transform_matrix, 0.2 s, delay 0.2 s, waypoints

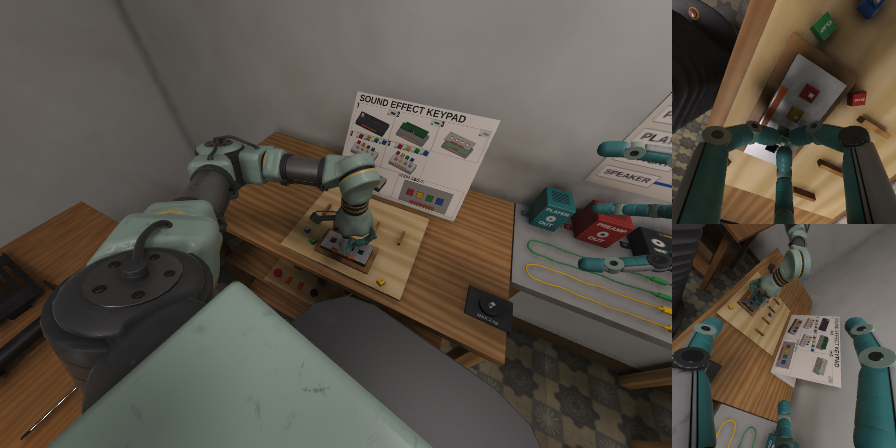R 479 -107 341, 6 87 -49, 90 16 40, 142, tips 0 -82 147, 71 41 147, -71 41 147. L 408 237 43, 1 0 -100, 35 94 1, 13, tips 0 15 133, 12 -7 133, -13 -7 133. Base. Camera 87 47 570, 51 39 -76, 60 -80 0
right matrix: -0.421 0.905 0.062 0.479 0.469 0.159 0.869 -0.107 0.776 0.395 -0.492 0.341; gripper: 0.142; thumb: 0.000 -0.082 0.147; index: 0.071 0.041 0.147; middle: -0.071 0.041 0.147
left matrix: -0.935 0.354 0.011 0.408 0.354 0.935 0.004 0.237 -0.009 0.008 -1.000 0.043; gripper: 0.013; thumb: 0.000 0.015 0.133; index: 0.012 -0.007 0.133; middle: -0.013 -0.007 0.133
base: 0.000 0.000 0.000

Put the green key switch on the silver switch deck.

right matrix: -0.421 0.905 0.062 0.479 0.470 0.159 0.868 -0.107 0.776 0.395 -0.492 0.341
left matrix: -0.936 0.351 0.009 0.409 0.351 0.936 0.003 0.237 -0.007 0.006 -1.000 0.038; gripper: 0.000; thumb: 0.000 0.008 0.128; index: 0.005 -0.003 0.128; middle: -0.006 -0.003 0.127
base: 0.000 -0.001 0.000
